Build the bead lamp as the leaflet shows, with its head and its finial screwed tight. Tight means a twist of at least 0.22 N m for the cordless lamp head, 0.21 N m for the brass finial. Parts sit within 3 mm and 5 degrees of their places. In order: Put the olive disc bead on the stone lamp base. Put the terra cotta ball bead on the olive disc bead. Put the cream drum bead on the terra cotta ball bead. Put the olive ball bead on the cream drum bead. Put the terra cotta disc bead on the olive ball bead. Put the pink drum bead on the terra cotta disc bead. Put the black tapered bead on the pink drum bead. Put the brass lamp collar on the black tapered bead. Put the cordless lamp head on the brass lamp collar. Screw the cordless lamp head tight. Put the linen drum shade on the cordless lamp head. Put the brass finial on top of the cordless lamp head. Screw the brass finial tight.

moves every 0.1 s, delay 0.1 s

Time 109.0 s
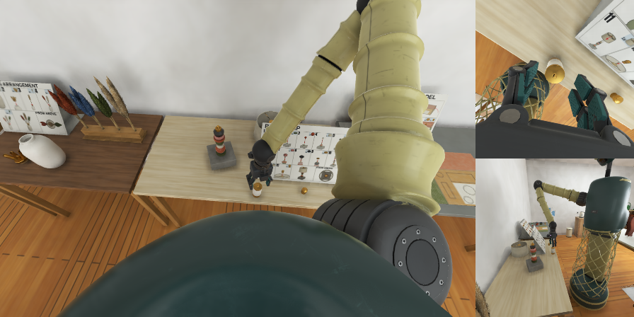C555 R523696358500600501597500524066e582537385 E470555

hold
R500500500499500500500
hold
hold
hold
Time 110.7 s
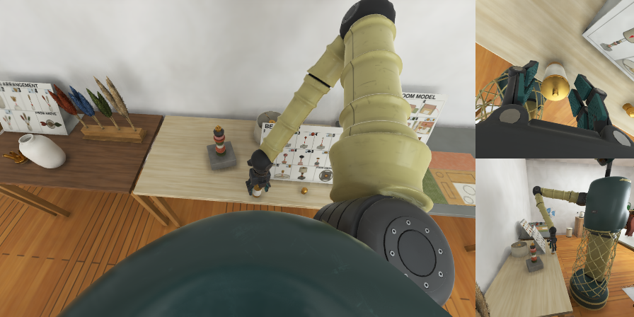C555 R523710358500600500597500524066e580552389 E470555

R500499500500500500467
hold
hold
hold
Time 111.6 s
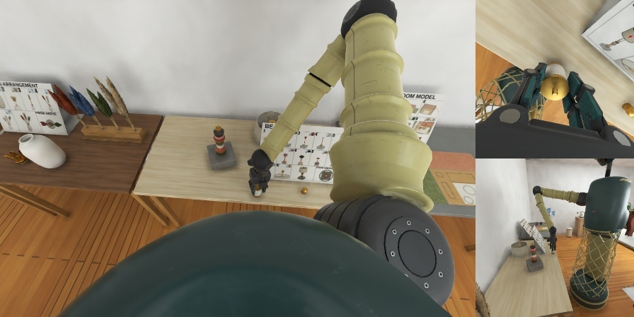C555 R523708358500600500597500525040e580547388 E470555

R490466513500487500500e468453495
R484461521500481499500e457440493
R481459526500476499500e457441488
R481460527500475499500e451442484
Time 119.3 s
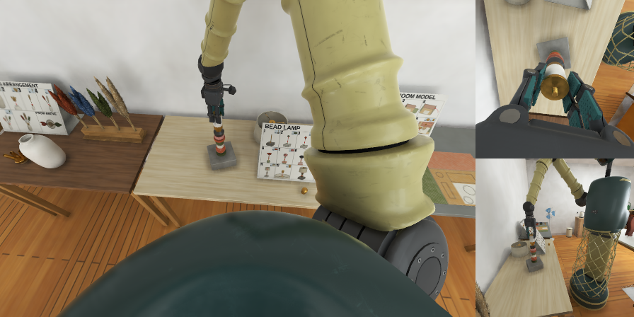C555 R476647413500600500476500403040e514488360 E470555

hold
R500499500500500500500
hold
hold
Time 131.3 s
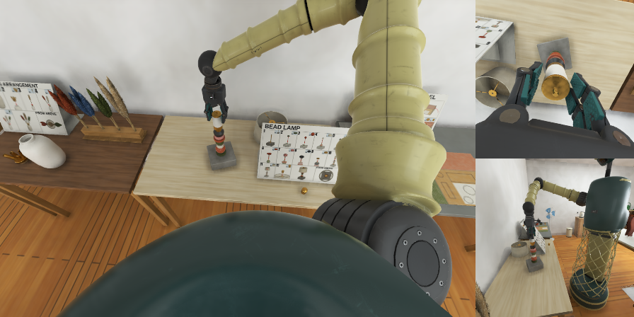C555 R476647413500600500401500514053e578531385 E470555

R499500500500450500500
R500500500500450500500
R500500499500450500500
R500500499500464500500
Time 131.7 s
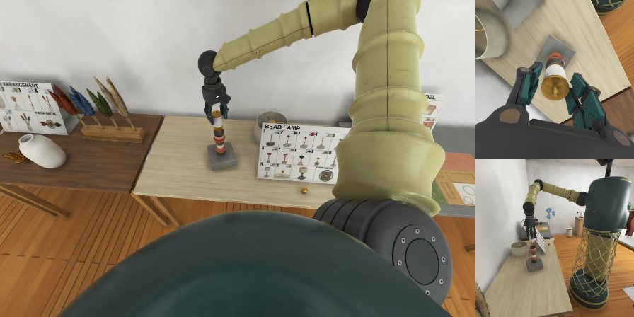C555 R476647413500600500419500442053e580535385 E470555

R499499500500485500500
hold
hold
R500500499500511500480
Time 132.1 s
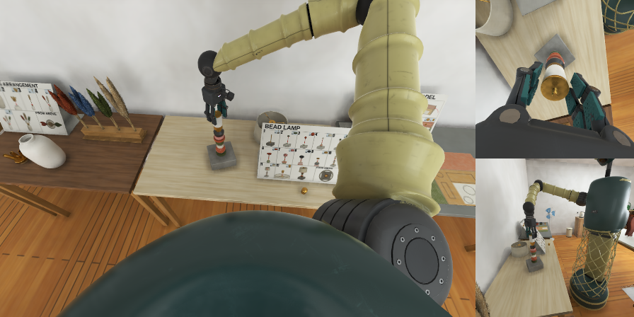C555 R476647413500600500434500425053e581536386 E470555

R500500499500524500500
R499499499500537500500
R500499500500546500500
R500499500500550500500
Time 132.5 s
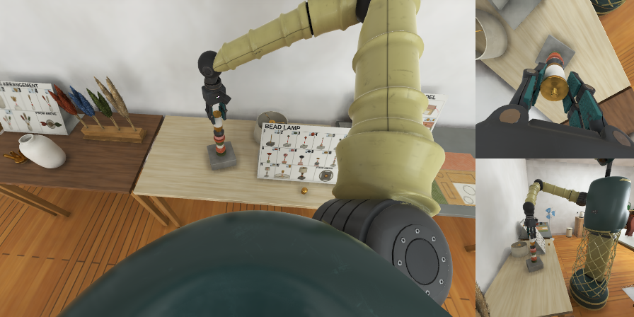C555 R476647413500600500409500458040e580535385 E470555

R500499500500550500500
R500499500500551500500
R501499500501551500500
R501499500501551499500
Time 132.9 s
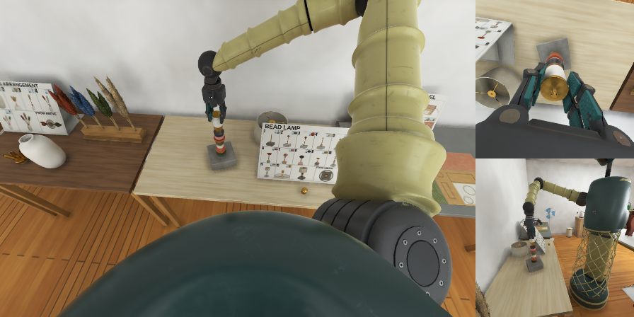C555 R476647413500600500405500532040e578532385 E470555

R501499500500552499500e491485497
R501499500500553499500
R502499500500553499500
R502499499500553499500
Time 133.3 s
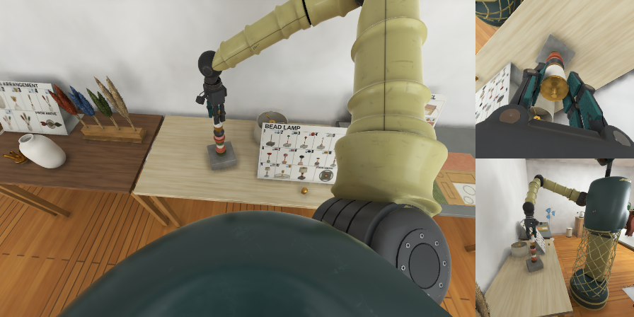C555 R476647413499600500456500590040e575526384 E470555

R502499499500553499500
R502499499500553499500
R502499499500553499500
R502499498500553499500
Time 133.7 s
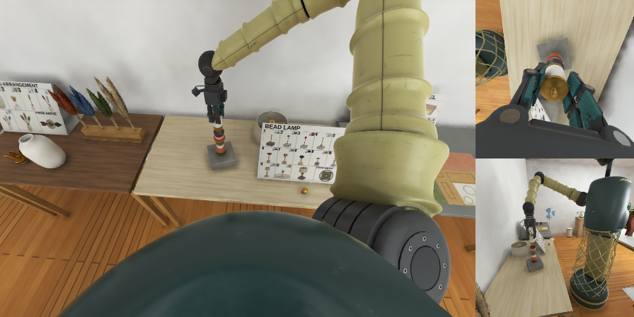C555 R476647413499600500534500594040e570521382 E470555

R502499498500553498500e481480494
R502499498499554498500
R502499498500553499500
R502499498500553499500e476478492
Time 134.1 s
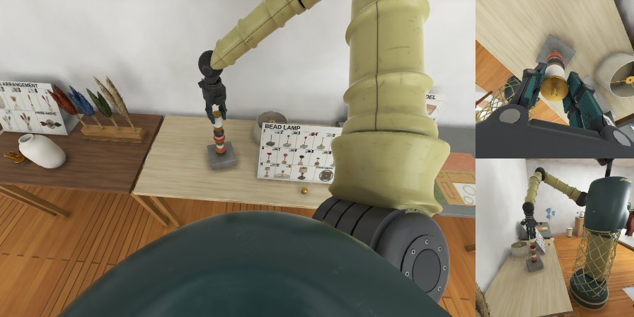C555 R476647413499600500591501541040e564513380 E470555

R501499498500553499500
R501499498500553498500
R501499498500553498500
R501499498499553498500
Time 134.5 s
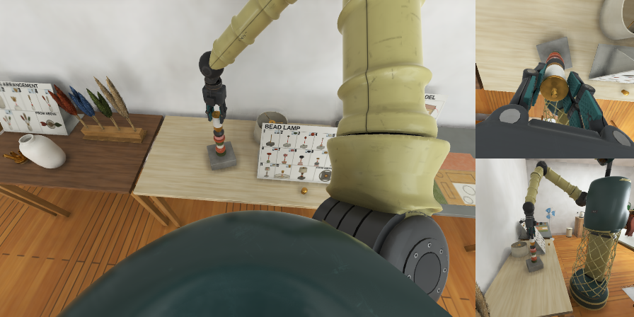C555 R476648413499600500593501463040e554505377 E470555

R501499498499553499500e465480487
R500499498499553498500
R500499498500553498500
R500498498500553498500
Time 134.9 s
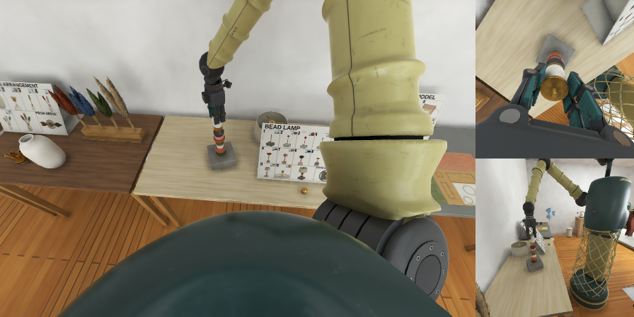C555 R476648413499600500538501407040e540497371 E470555

R500498499499552499500
R500498499500537499500
R500498499500516499500
hold
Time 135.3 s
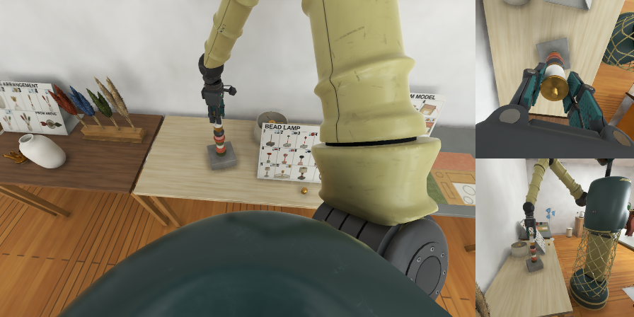C555 R476648413500600500476500403040e526491365 E470555

hold
hold
R500498499500489500515
R500498499500476500513
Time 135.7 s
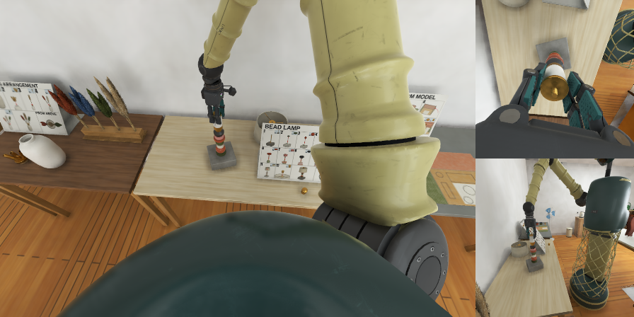C555 R476648413500600500477500403040e526491365 E470555

R501499499500462500500
R501501500499452500500
R500501501499448500500
R500501500500447501500e533517513
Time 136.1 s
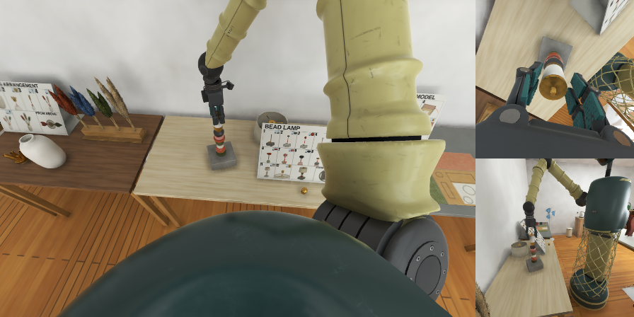C555 R476647413501600500537500407053e536495370 E470555

R499500499500447501500
R499499499500447500500
R500499500500447500500
R500501500499448500500
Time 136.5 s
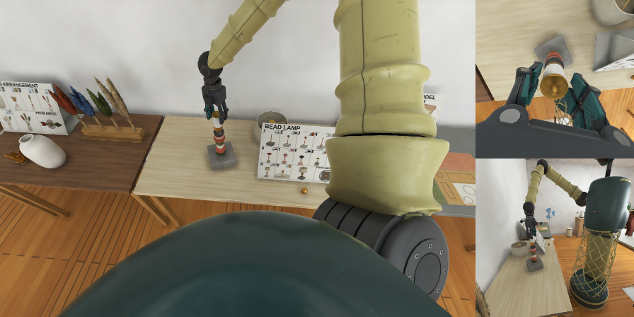C555 R476647413500600500593500462053e550502376 E470555

R500501500499448500500
R500500499500447501500e522519507
R499499499500447501500
R499500499500447500500
